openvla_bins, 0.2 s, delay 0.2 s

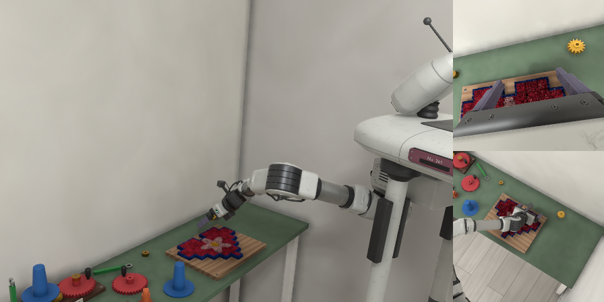R -64 268 1658, -59 56 59, 58 -21 78, 108. Base. Camera 814, 6 -96 -29

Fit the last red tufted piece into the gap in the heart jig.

155 111 108 134 103 128 255 128 128 128
